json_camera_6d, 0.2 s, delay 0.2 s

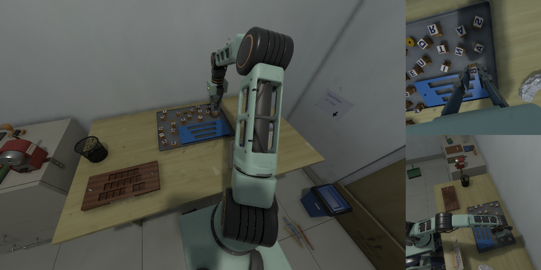R 76 -155 821, 1 65 76, 95 -24 20, 22. Base. Camera 603, 0 -65 -76
{"arm": {"position": [0.076, -0.155, 0.821], "rotation": [-0.309, -0.720, 0.621, 0.951, -0.239, 0.196], "gripper": 0.022}, "base": [0.000, 0.000, 0.000]}

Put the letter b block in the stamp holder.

{"arm": {"position": [0.014, -0.118, 0.772], "rotation": [-0.059, -0.763, 0.644, 0.998, -0.058, 0.022], "gripper": 0.000}, "base": [0.000, 0.000, 0.000]}
